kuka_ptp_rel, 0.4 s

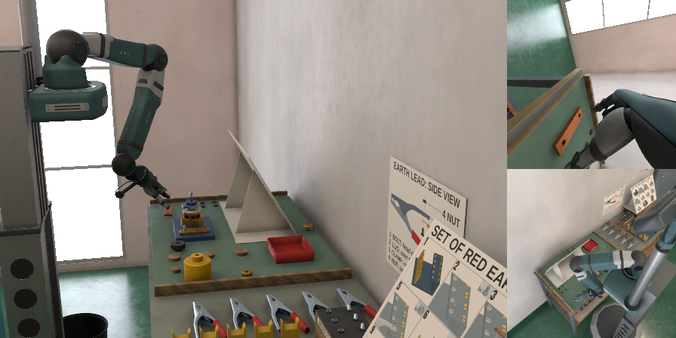R joints -44 92 120 -86 -55, 323 232 53, 66 -4 -75, 8 100 1, 69, tips 15 -10 124, 15 104 124, 6 44 74. Torso joints 903. Base. Camera 236 -1801 685, 18 95 -25, 98 -19 -1

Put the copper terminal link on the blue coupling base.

PTP_REL {A1 -0.06, A2 2.49, A3 -2.82, A4 0.33, A5 -0.08}
GRIP(68.6)
